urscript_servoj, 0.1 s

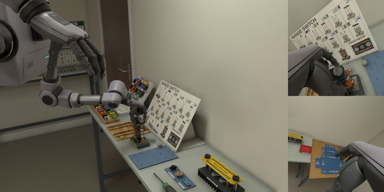R joints 33 99 135 -87 81 -135, 326 -309 599, 0 0 -100, 100 0 0, 96, tips 15 -12 123, 26 105 124, 5 106 125, -16 106 122, -40 102 103. L joints -20 14 112 -18 -70 58, 355 411 154, 2 2 -100, -68 -74 -3, 28, tips 15 -18 124, 23 -79 126, 5 -43 74, -11 -40 66, -27 -38 59. Torso joints 768. Base. Camera 552 -889 752, -12 94 -33, 99 11 -4
servoj([0.5710, 1.7241, 2.3503, -1.5141, 1.4099, -2.3610]) # right
rq_move(0) # right
set_thumb([0.015, -0.012, 0.123]) # right
set_index([0.026, 0.105, 0.124]) # right
set_middle([0.005, 0.106, 0.125]) # right
set_ring([-0.016, 0.106, 0.122]) # right
set_little([-0.040, 0.102, 0.103]) # right
servoj([-0.3458, 0.2513, 1.9629, -0.3203, -1.2138, 1.0170]) # left
rq_move(180) # left
set_thumb([0.015, -0.018, 0.124]) # left
set_index([0.023, -0.079, 0.126]) # left
set_middle([0.005, -0.043, 0.074]) # left
set_ring([-0.011, -0.040, 0.066]) # left
set_little([-0.027, -0.038, 0.059]) # left
set_torso([0.768])
set_base([0.000, 0.000, 0.0000])

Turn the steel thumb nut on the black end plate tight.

servoj([0.5928, 1.6869, 2.3503, -1.5252, 1.4533, -2.3627]) # right
servoj([-0.3498, 0.2320, 1.9666, -0.3292, -1.2150, 1.0064]) # left
rq_move(221) # left
set_thumb([0.015, -0.019, 0.124]) # left
set_index([0.021, -0.053, 0.120]) # left
set_base([0.000, 0.000, 0.0002])
